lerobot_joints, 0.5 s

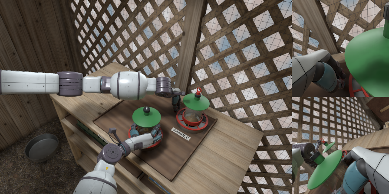R joints 50 16 -70 93 -21 -40 146, 718 237 103, 36 88 -31, 93 -38 0, 91, tips 22 3 153, 30 117 157, 6 112 155. L joints 67 29 -49 52 20 -68 82, 946 405 44, 18 -12 -98, -54 -84 0, 0, tips 21 -45 153, 34 -65 155, 9 -65 154. Torso joints 553. Base. Camera 554 -372 823, 19 74 -64, 97 -24 2
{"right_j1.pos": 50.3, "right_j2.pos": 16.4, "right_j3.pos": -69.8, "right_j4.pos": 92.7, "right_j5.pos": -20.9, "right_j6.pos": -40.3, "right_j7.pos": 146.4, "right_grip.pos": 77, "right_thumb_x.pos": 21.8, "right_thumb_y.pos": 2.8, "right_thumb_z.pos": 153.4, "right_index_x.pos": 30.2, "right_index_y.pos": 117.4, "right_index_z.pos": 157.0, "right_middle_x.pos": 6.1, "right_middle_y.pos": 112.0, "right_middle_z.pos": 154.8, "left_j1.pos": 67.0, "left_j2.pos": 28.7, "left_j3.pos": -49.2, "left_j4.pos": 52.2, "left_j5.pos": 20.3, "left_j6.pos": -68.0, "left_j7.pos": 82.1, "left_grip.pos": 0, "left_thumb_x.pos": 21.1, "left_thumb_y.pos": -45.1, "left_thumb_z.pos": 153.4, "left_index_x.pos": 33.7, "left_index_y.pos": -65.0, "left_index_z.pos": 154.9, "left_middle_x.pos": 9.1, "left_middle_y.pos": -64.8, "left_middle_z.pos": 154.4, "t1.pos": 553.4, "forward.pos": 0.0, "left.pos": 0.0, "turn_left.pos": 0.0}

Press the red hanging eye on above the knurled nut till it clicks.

{"right_j1.pos": 50.3, "right_j2.pos": 16.4, "right_j3.pos": -69.9, "right_j4.pos": 92.6, "right_j5.pos": -21.0, "right_j6.pos": -40.3, "right_j7.pos": 146.4, "right_grip.pos": 64, "right_thumb_x.pos": 19.2, "right_thumb_y.pos": 16.0, "right_thumb_z.pos": 153.6, "right_index_x.pos": 30.6, "right_index_y.pos": 116.5, "right_index_z.pos": 156.8, "right_middle_x.pos": 5.7, "right_middle_y.pos": 105.1, "right_middle_z.pos": 154.5, "left_j1.pos": 66.2, "left_j2.pos": 36.9, "left_j3.pos": -47.8, "left_j4.pos": 69.2, "left_j5.pos": 27.1, "left_j6.pos": -73.9, "left_j7.pos": 74.4, "left_grip.pos": 0, "left_thumb_x.pos": 22.2, "left_thumb_y.pos": -53.4, "left_thumb_z.pos": 150.3, "left_index_x.pos": 32.6, "left_index_y.pos": -58.8, "left_index_z.pos": 152.9, "left_middle_x.pos": 8.1, "left_middle_y.pos": -60.5, "left_middle_z.pos": 152.3, "t1.pos": 553.7, "forward.pos": 0.0, "left.pos": 0.0, "turn_left.pos": 0.0}
